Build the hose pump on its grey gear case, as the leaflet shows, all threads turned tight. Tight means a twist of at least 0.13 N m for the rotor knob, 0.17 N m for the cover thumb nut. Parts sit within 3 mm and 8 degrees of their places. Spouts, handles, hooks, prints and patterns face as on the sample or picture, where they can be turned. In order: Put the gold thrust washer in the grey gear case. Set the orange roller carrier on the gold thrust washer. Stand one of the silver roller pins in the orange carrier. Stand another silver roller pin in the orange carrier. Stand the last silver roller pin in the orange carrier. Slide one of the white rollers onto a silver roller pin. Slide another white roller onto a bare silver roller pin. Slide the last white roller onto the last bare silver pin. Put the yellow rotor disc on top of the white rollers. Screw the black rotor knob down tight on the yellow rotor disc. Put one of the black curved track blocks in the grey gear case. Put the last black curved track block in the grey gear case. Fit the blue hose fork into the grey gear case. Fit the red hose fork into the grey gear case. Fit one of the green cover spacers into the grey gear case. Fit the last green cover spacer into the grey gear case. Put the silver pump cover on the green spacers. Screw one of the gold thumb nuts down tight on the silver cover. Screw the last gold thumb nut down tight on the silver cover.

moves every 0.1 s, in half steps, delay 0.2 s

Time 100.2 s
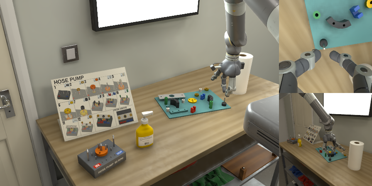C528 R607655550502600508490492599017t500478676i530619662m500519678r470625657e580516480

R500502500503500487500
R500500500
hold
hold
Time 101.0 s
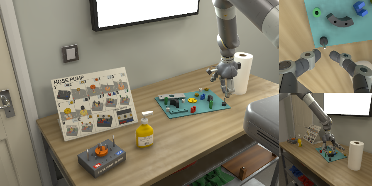C528 R607658550513599510488491599017t500478676i530619662m500519678r470625657e571520477

R500524500e494518508
R498518501
R500510500
hold
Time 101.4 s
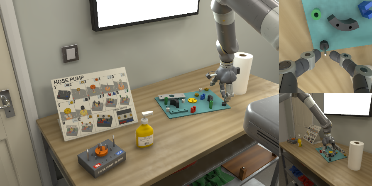C528 R607663550513599510489491599017t500478676i530619662m500519678r470625657e570524480

hold
hold
hold
hold
Rt500505500m500496500
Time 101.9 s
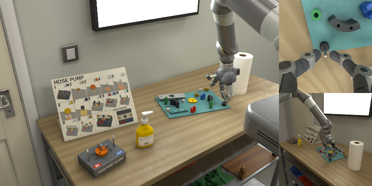C528 R607664550513599510488491599017t500478676i530619662m500519678r470625657e570525480

R498500499
Rt500505500m500496500
Rt500505500m500496500
Rt500505500m500496500
Rt500505500m500496500
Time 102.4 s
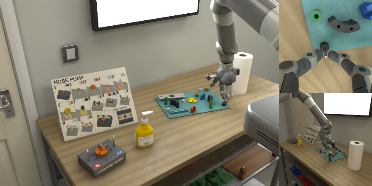C528 R606664550513599510488491599009t500483676i530619662m500515678r470625657e570525480

Rt500501500m500499500
Rt500507497i500504496m500488495r500498502
Rt500514493i500501499m500477488r500495505
Rt500519490i500497503m500470483r500491508
